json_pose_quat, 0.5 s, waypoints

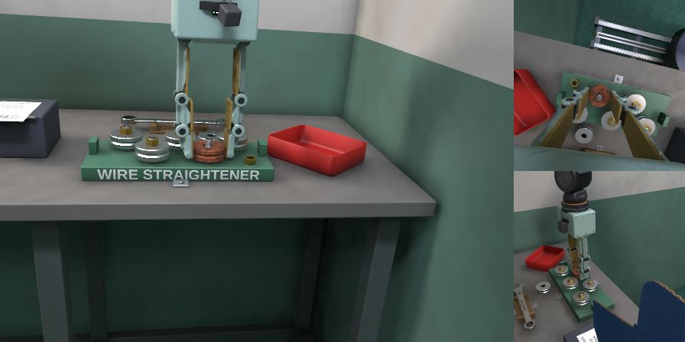R 845 421 57, 0 0 -100, -100 -9 0, 53. Camera 789 -317 307, 17 91 -37, 99 -16 7
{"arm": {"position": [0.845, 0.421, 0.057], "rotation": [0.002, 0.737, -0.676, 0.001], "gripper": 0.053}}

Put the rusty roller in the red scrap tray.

{"arm": {"position": [0.855, 0.420, 0.097], "rotation": [0.001, 0.739, -0.674, 0.000], "gripper": 0.045}}
